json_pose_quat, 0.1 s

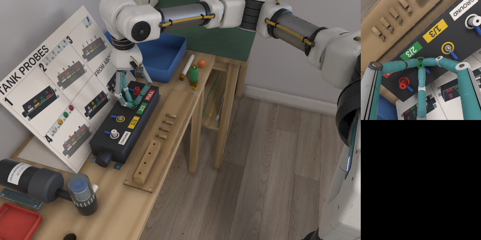R 632 -157 79, 0 0 -100, 89 46 0, 8, tips 0 -11 199, 10 5 199, -8 7 199. Base. Camera 204 397 741, 29 -61 -73, -90 -44 1
{"arm": {"position": [0.632, -0.157, 0.079], "rotation": [0.000, -0.520, -0.854, 0.000], "gripper": 0.008, "thumb": [0.000, -0.011, 0.199], "index": [0.010, 0.005, 0.199], "middle": [-0.008, 0.007, 0.199]}, "base": [0.000, 0.000, 0.000]}

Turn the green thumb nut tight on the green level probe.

{"arm": {"position": [0.633, -0.158, 0.079], "rotation": [0.001, -0.630, -0.776, 0.000], "gripper": 0.000, "thumb": [0.000, 0.001, 0.195], "index": [-0.005, -0.003, 0.193], "middle": [0.003, -0.003, 0.193]}}
